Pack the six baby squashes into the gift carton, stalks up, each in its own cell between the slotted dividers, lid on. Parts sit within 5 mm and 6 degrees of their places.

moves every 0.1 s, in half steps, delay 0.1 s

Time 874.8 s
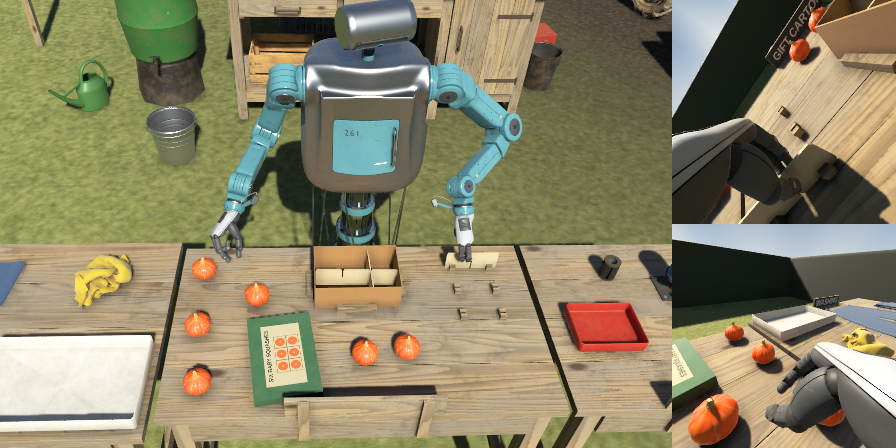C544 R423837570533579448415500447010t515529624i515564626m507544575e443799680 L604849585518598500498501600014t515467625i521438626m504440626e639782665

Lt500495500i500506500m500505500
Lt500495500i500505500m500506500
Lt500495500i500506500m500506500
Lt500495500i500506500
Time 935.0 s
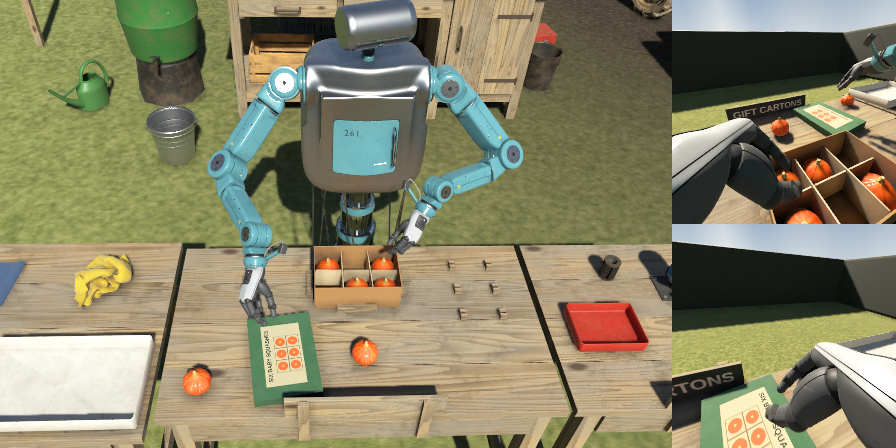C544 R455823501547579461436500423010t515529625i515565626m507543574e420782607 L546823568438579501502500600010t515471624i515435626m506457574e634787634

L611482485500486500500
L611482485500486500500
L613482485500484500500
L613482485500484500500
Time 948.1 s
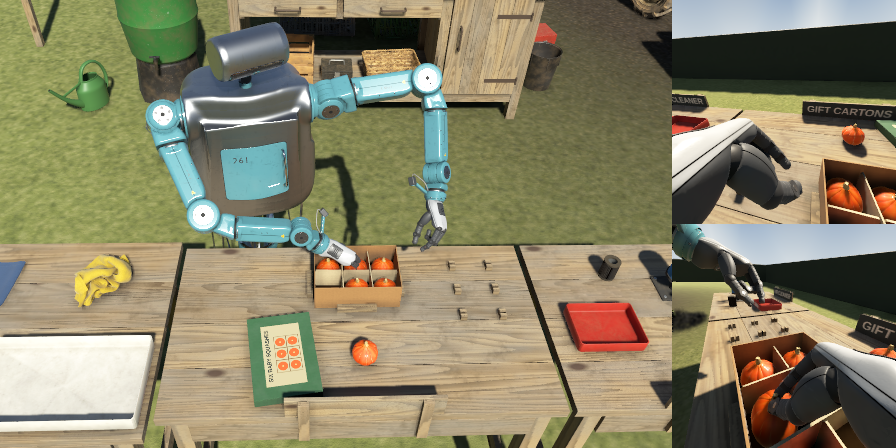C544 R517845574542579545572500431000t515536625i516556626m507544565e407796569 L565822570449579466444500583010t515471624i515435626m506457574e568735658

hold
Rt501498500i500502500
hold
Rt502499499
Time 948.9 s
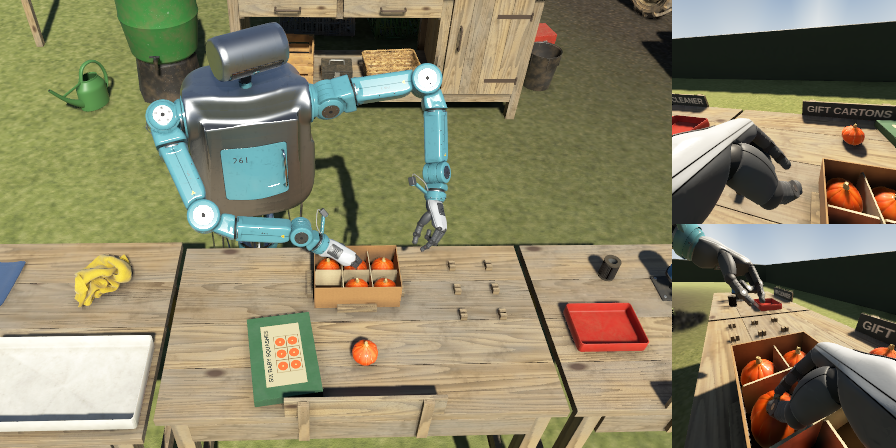C544 R517845574542579545572500431003t517533624i517559626m507544565e407796569 L565822570449579466444500583010t515471624i515435626m506457574e568735658

Rt498495501i501502500
Ri501502500
Ri501502500
Ri501502500
Ri501502500
Ri501502500
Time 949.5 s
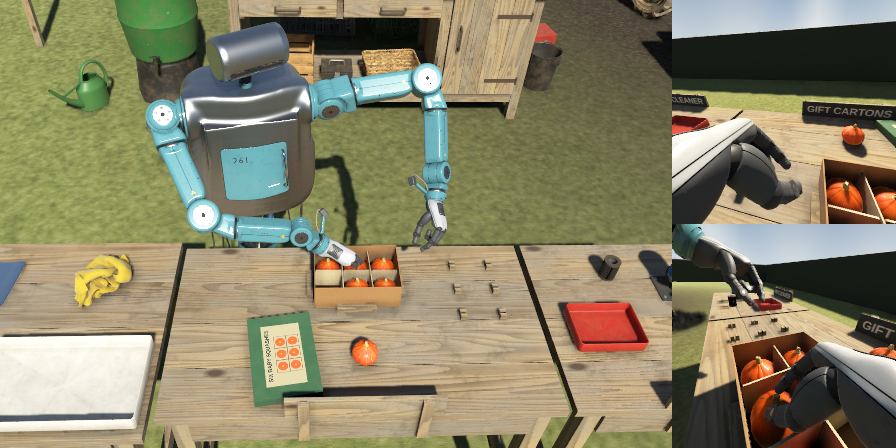C544 R517845574542579545572500431011t515528625i518562626m507544565e407796569 L565822570449579466444500583010t515471624i515435626m506457574e568735658

R500496500t500499499i497505499m500500506 L497500494500498500500
R498484498t500493499i497510499 L489502483500496500500
R495466495t500488499i497514499m500500506 L476508461500492500500
R490448489t500483500i499517500m499500505 L462514437500486500500
R479442479498502502500t500482500i499518500 L454516422500482500500
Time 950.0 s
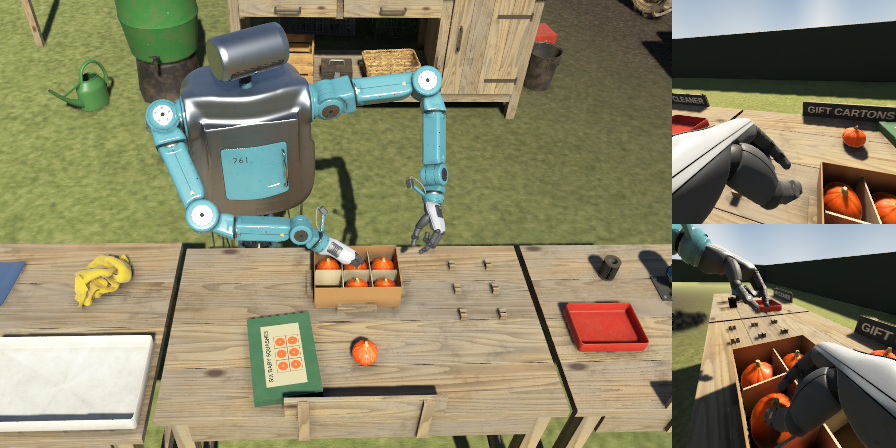C544 R516842574542579545572500431020t515523624i516571625m507544570e406795568 L562823566450579464442500581010t515471624i515435626m506457574e568741659

R462450463497506505500t500481500i500518500 L448514413500482500500
R446468447497512507500t500481501i500518500m500500501 L443514405500480498500
R431484431497514507500t500485500i500513500e441484468 L438518400500478498500
R422494423495516509500t500490499i500509499e433482470 L438520400500478500500
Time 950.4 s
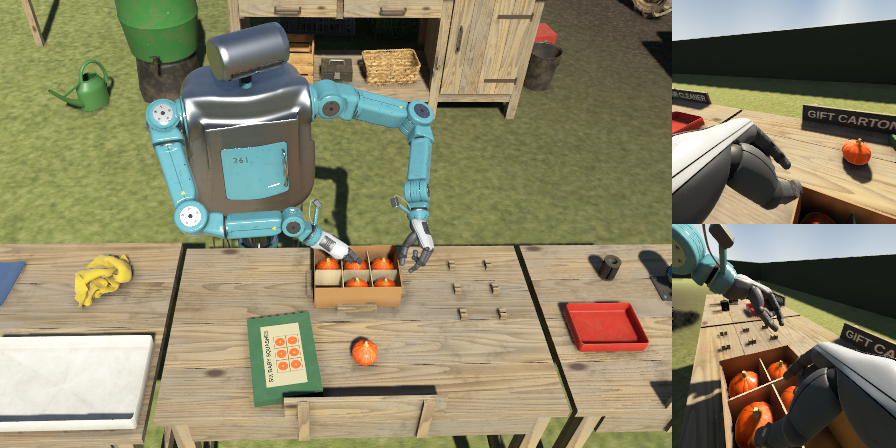C544 R509832567542581541569501428054t515500625i515594626m506544574e399792562 L552826549455579458432500573010t515471624i515435626m506457574e563776658

R419498419495516509500e433482474 L438518400500478500500
R419500421495516509500 L439520402500478500500
R419498419496516511500 L439526402500478500500
R419498419496516511500 L439530406500478500500
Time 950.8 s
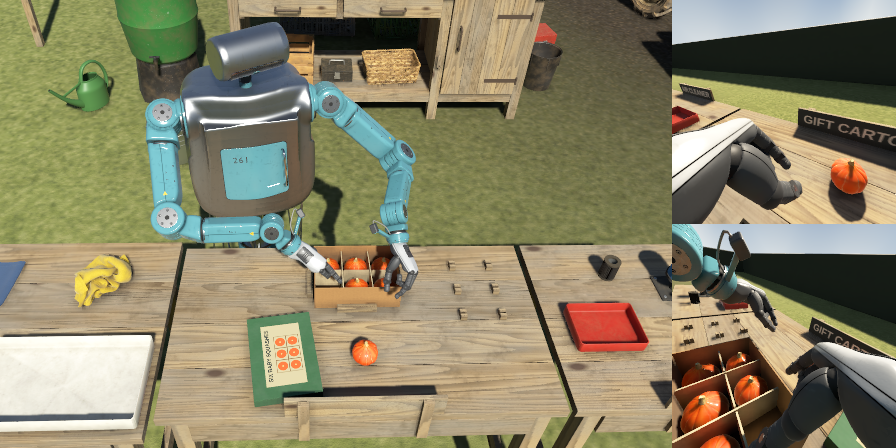C544 R493831550542584534560502420068t515491624i515603625m506544574e385788556 L540830527462579452421500562010t515471624i515435626m506457574e549798639

R419498421495518509500 L445532413500480498500
R419498421495518509500e444478488 L455530428500484498500
R419498421496516511500e448472488 L468524450500488500500
R419498419496516511500e452474491 L482516472
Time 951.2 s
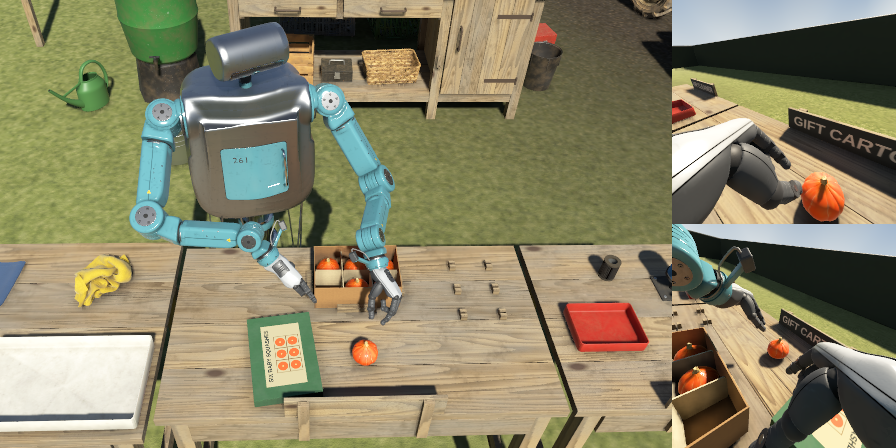C544 R476831533540588526550503413068t515490624i515603625m506544574e372785554 L529836509469579447414500551010t515471624i515435626m506457574e532806620

R419498421495516509500e455478497
R421500421495518509500e459480498
R422504423496518511500
R424514424496516511500
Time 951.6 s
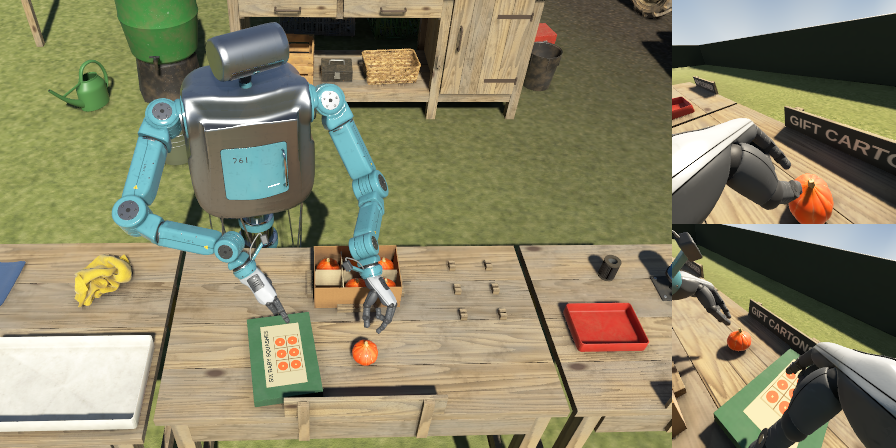C544 R460830516537591518539503408068t515490624i515603625m506544574e363780552 L527837505470579446413500548010t515471624i515435626m506457574e529806616

R429532430493516509500
R436552437493518509500 L500500500
R441568442495518509500
R450570449495516509500
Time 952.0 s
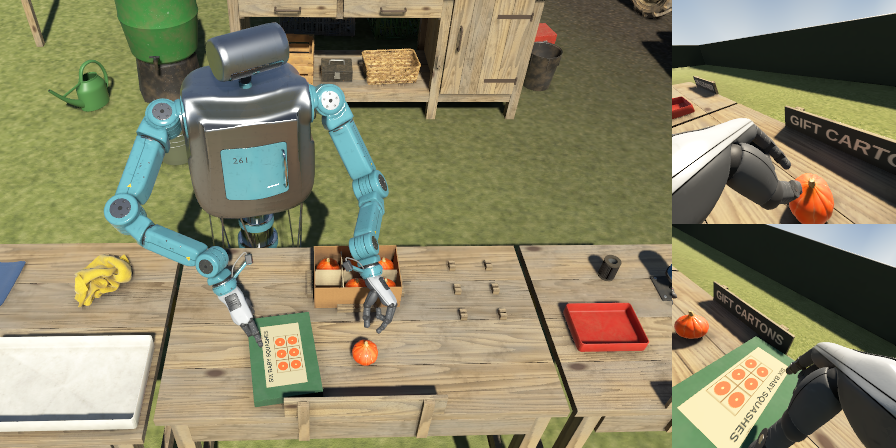C544 R445837501532594510527502404068t515490624i515603625m506544574e359780553 L527837505470579446412500548010t515471624i515435626m506457574e529806616

R459564458495512509500e515514504
R471544470497508507500
R483524484498506502500
R493510495
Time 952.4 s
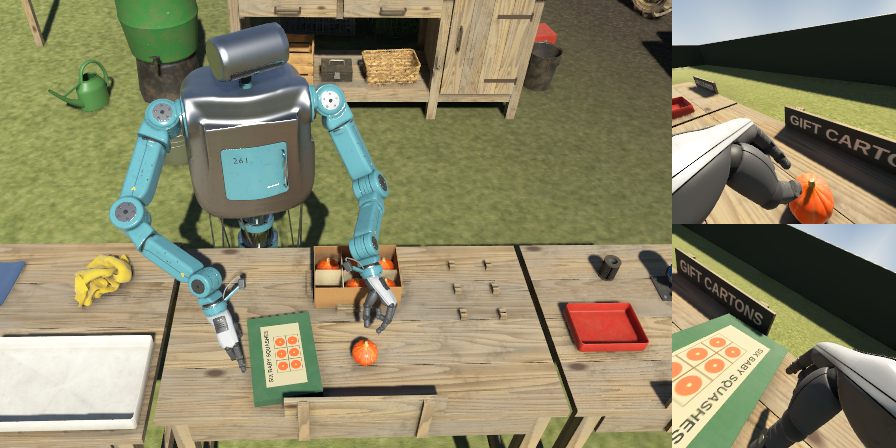C544 R436849491527596506518500402068t515490624i515603625m506544574e361783554 L527838505470579446412500548010t515471624i515435626m506457574e529806616

hold
hold
L495510493500498500500
R500500500 L489522483
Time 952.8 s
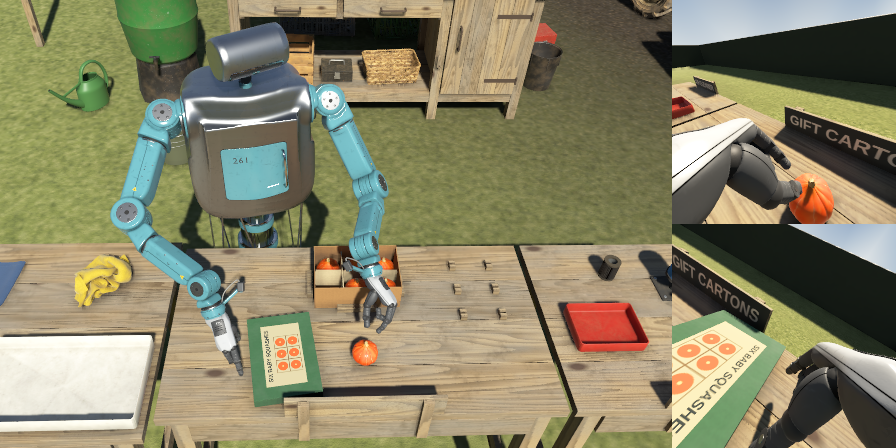C544 R435850490527596505517500401068t515490624i515603625m506544574e361783555 L527837505470579446412500548010t515471624i515435626m506457574e529806616

L482534472
L479540469
L482532474498500498500
L488520486
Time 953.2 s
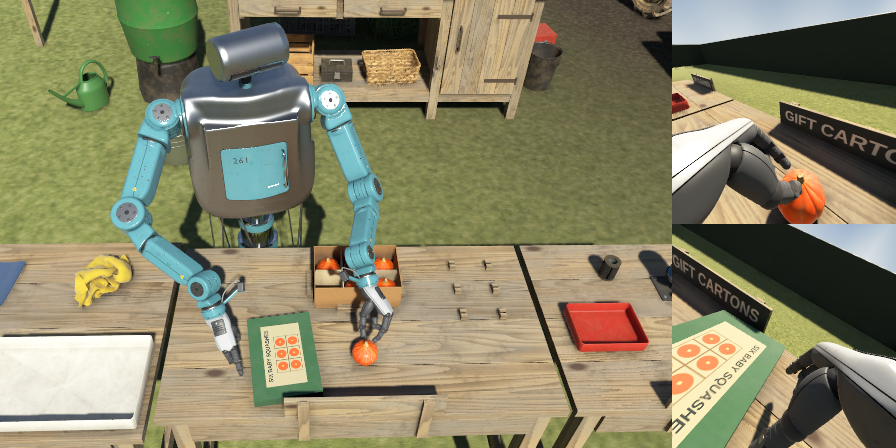C544 R435850490527596505517500401068t515490624i515603625m506544574e361783555 L524844500470579446412500548010t515471624i515435626m506457574e523806611

L495508495
hold
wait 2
L502500498t500498501i500504500
L503500495t500496501i501507500
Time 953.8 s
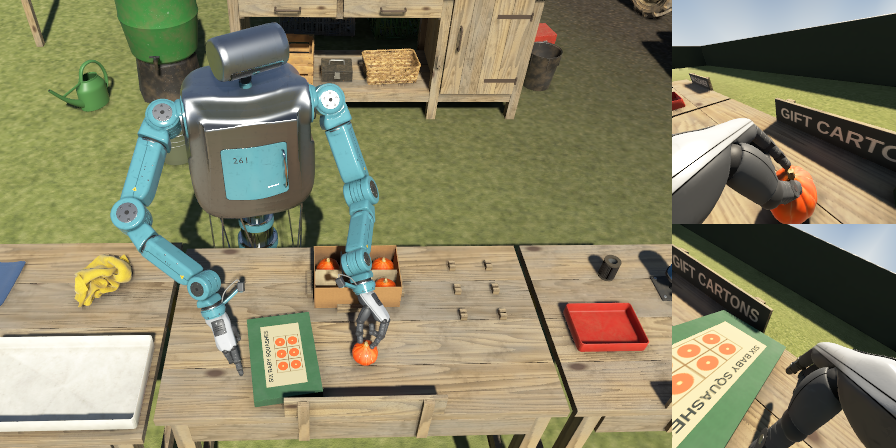C544 R435850490527596505517500401068t515490624i515603625m506544574e361783555 L523846498471579445412501548010t515471624i515435626m506457574e521806610

Lt500496500
Lt500494500i501507500
Lt500494500i501507500
Li501507500
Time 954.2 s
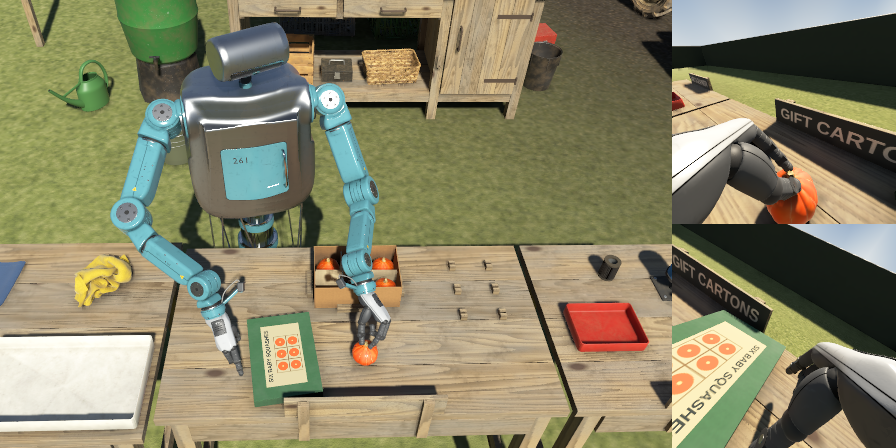C544 R435850490527596505517500401068t515490624i515603625m506544574e361783555 L523846498471579445412501548003t515467625i516442626m506457574e521806609

Lt500497499i500504499
Lt501493497i501507497m500500498
Lm500500497
L500496500t501491498i502508498e508494499
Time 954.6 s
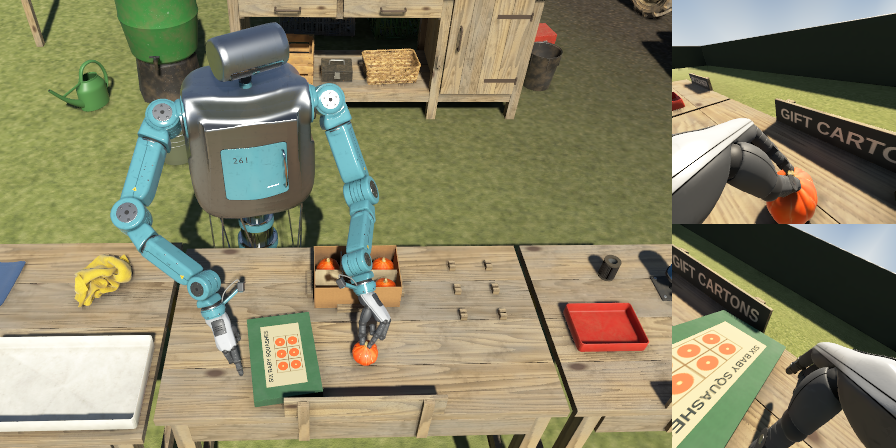C544 R435850490527596505517500401068t515490624i515603625m506544574e361783555 L523846498471579445412501548000t515465625i516445626m506457574e521806609

L498486502t500493499i501506499m500500497
L496470511500504500500t500494499i501507498m500500497
L488454526500512500500
L483440547500522500500t502494498
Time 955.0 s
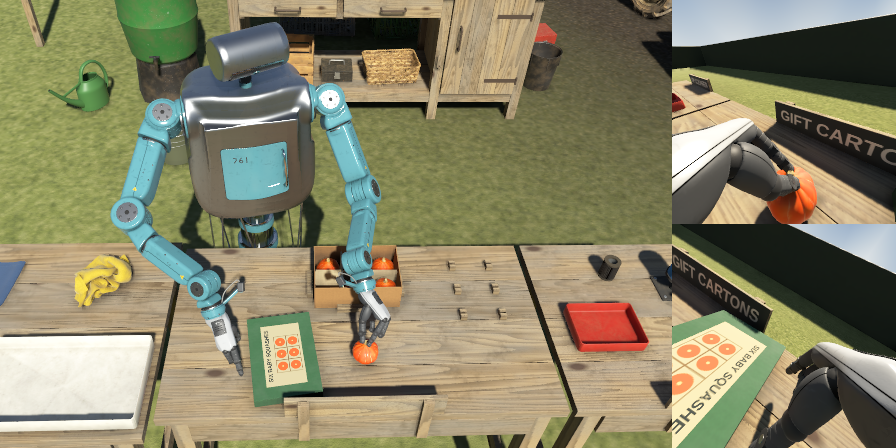C544 R435851490527596505517500401068t515490624i515603625m506544574e361783555 L522842499470579446413501549000t514465625i516445626m506456569e525806612

L474432567500530500500
L465432580500536502500
L462430587502540502500t502492498i501507498m500500499e572478560
L461434589502540500500t501491498i501508498e571468558
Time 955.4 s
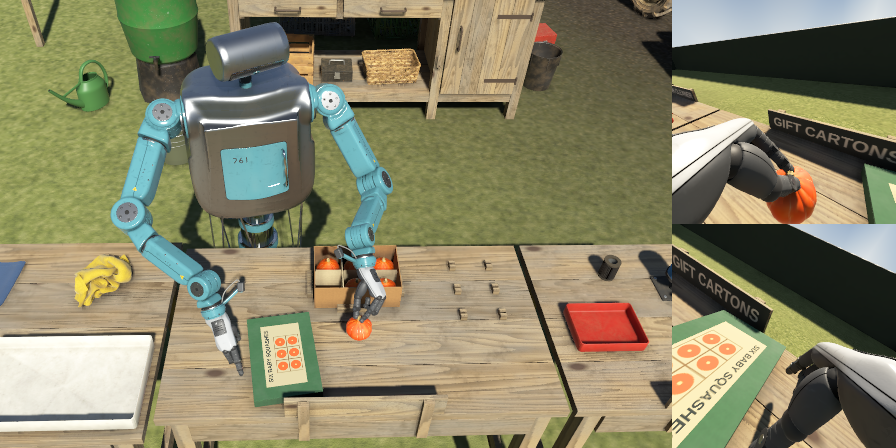C544 R435850490527596505517500401068t515490624i515603625m506544574e361783555 L516829514459579454425501567000t515465625i516445626m506456569e537804624

L461442589502540500500m500499498e567464557
L459460591500540502500t501491497i501509497m500499498e557466558
L458478595500540502500m500499498e552466565
L456496598500540502500t502491497m500500498
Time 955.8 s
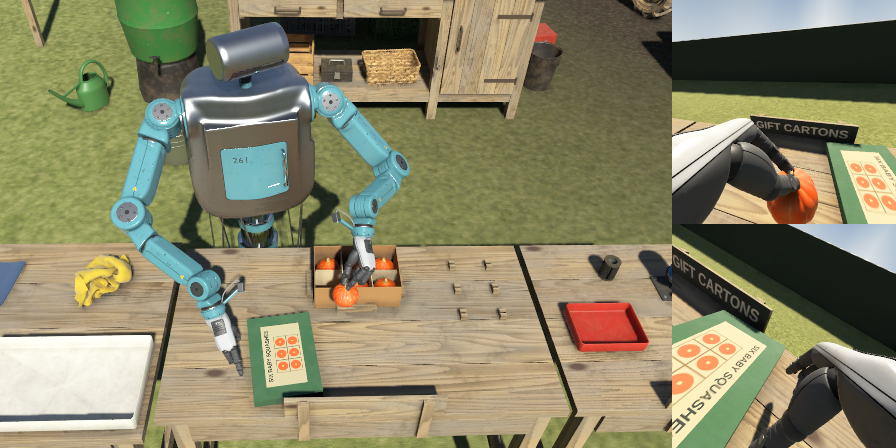C544 R435851490527596505517500401068t515490624i515603625m506544574e361783555 L508819530450579465444501583000t515465625i516445626m506456567e547799633

L457506593502538502500
L465510578502530502500
L476508554500520500500
L486504530500512500500
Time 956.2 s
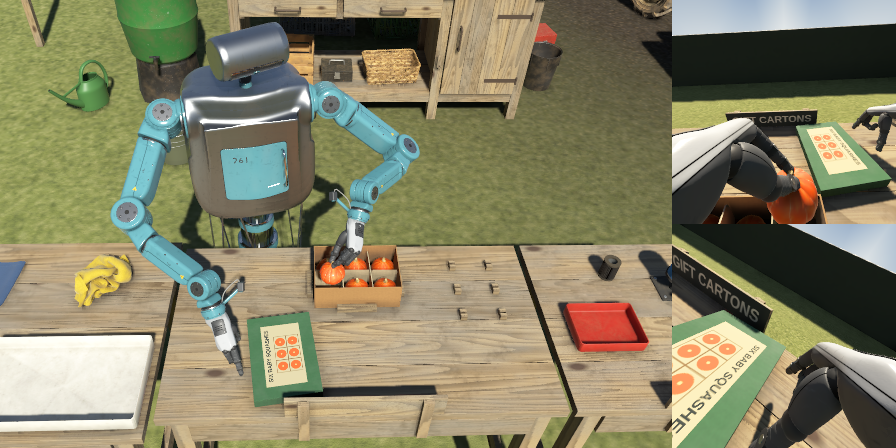C544 R435850490527596505517500401068t515490624i515603625m506544574e361783555 L499819549442579479466500594000t515465625i516445626m506456565e554792646

hold
L498500502
hold
hold
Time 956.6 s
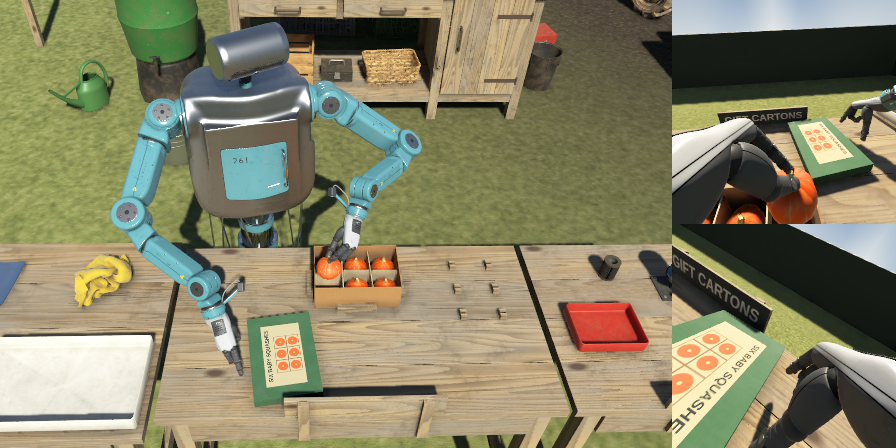C544 R435850490527596505517500401068t515490624i515603625m506544574e361783555 L497820553441579482471500596000t515465625i516445626m506456565e556791648

L502510500
L502524498
L502546498
L502562498
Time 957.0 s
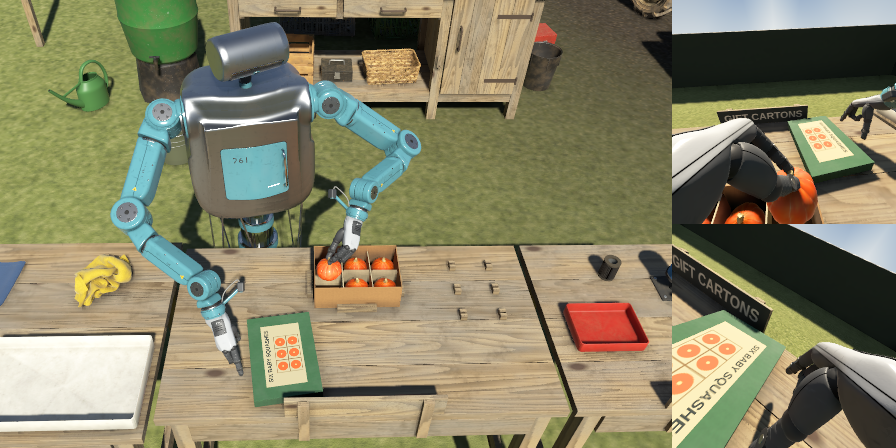C544 R435850490527596505517500401068t515490624i515603625m506544574e361783555 L497822553441579482471500596000t515465625i516445626m506456565e555792649

L502576500
L502580500
L500568500
L500552500
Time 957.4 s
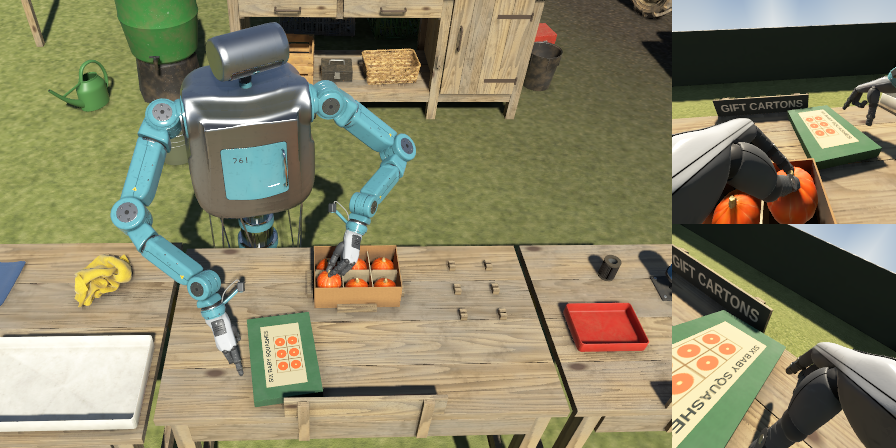C544 R435850490527596505517500401068t515490624i515603625m506544574e361783555 L498837553441579483471500596000t515465625i516445626m506456565e551796650

L500534500
L500518500
hold
L500500500
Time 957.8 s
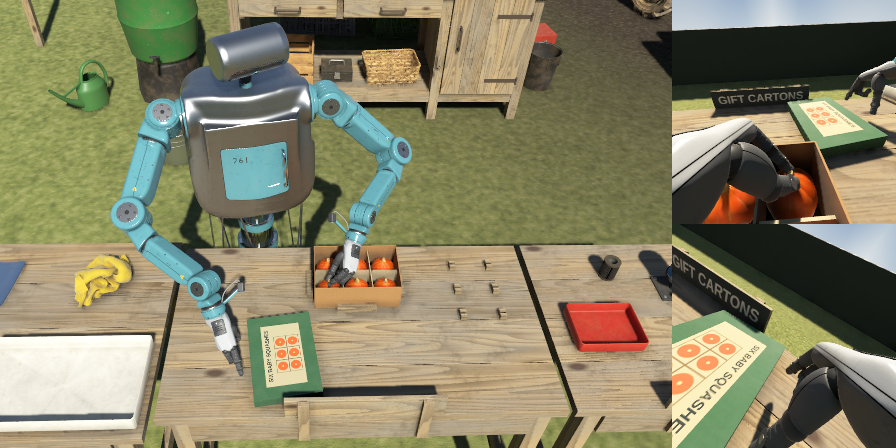C544 R435850490527596505517500401068t515490624i515603625m506544574e361783555 L498845553441579482471500596000t515465625i516445626m506456565e549799651

hold
hold
Lt501502499i501498500
hold
Lt502501499
